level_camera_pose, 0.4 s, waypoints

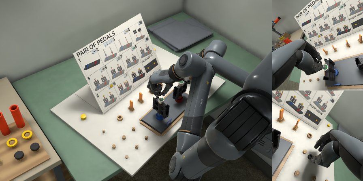R 261 973 1091, 0 100 -1, -64 0 77, 27, tips 17 25 123, 25 68 125, 6 68 124, -13 40 67. L 99 857 855, 0 100 1, 92 0 -39, 10, tips 17 -33 123, 25 -59 124, 6 -60 124, -14 -43 56. Base. Camera 1045, 0 71 71, 100 0 0
R565743523500600499436500577027t500500500i500500500m500500500r500500500 L525714464500600501592500461010t500500500i500500500m500500500r500500500 B500500500

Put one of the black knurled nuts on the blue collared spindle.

R565743522500600499436500577027 L527716463501600500593499464000t501493498i500504499m500504498
